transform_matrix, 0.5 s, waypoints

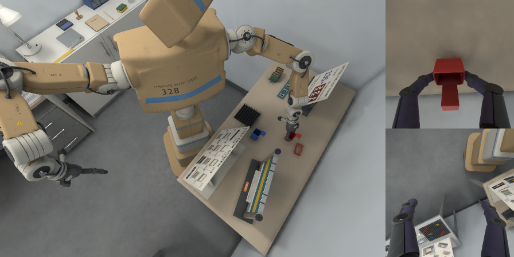R 317 -487 447, 0 0 -100, 0 100 0, 126, tips 0 -74 146, 0 74 147. L 351 582 63, 34 19 -92, -50 87 0, 49, tips 0 32 145, 0 -33 146. Base. Camera 573 -91 1149, -41 9 -91, 32 94 -5
right matrix: -1.000 0.000 -0.002 0.317 0.000 1.000 0.000 -0.487 0.002 0.000 -1.000 0.447; gripper: 0.126; thumb: 0.000 -0.074 0.146; index: 0.000 0.074 0.147
left matrix: -0.801 -0.495 0.337 0.351 -0.458 0.869 0.188 0.582 -0.386 -0.004 -0.922 0.063; gripper: 0.049; thumb: 0.000 0.032 0.145; index: 0.000 -0.033 0.146
base: 0.000 0.000 0.000

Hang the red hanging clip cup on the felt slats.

right matrix: -1.000 0.000 -0.002 0.317 0.000 1.000 0.000 -0.488 0.002 0.000 -1.000 0.447
left matrix: -0.718 -0.575 0.392 0.371 -0.540 0.816 0.206 0.447 -0.438 -0.064 -0.897 0.189; gripper: 0.034; thumb: 0.000 -0.004 0.131; index: 0.000 0.018 0.121
base: 0.000 0.000 0.001
